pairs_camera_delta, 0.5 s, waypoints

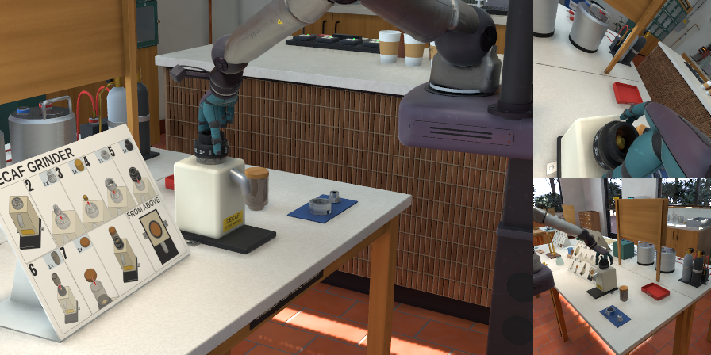R -118 -76 1787, -1 95 31, -29 -29 91, 87, tips 15 -5 125, 23 98 126, 6 98 125, -10 41 64, -22 40 57. Base. Camera 675, 1 -95 -30

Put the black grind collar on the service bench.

position x=-1 y=+1 z=+0 rotation rx=-0.5 ry=+50.3 rz=+16.0 grip=+1 thumb thumb_x=+0 thumb_y=+0 thumb_z=+0 index index_x=+0 index_y=+0 index_z=+0 middle middle_x=+0 middle_y=+1 middle_z=+0 ring ring_x=+0 ring_y=-1 ring_z=+2 little little_x=+1 little_y=-1 little_z=+2 | base forward=+0 left=+0 turn_left=+0.0
